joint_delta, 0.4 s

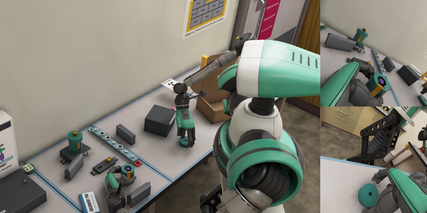R joints 70 107 -112 112 119 -64 -123, 153 -407 30, -1 0 -100, -31 95 0, 73, tips 15 3 124, 23 91 126, 6 91 125, -10 40 66, -21 39 60. L joints 36 16 -67 65 131 -38 -22, 392 -150 39, -54 -78 -30, -82 57 0, 46, tips 15 -15 124, 24 -76 125, 6 -77 125, -10 -43 56, -22 -42 51. Torso joints 411. Base. Camera 345 1024 1220, -3 -81 -58, -100 -3 9

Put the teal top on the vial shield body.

R494480484482507519488486t500506500i500493500m500492500r500500500l500500500 L500501500501500500500485t501488498i500506499m500505499r500501500l501501500 B500500500
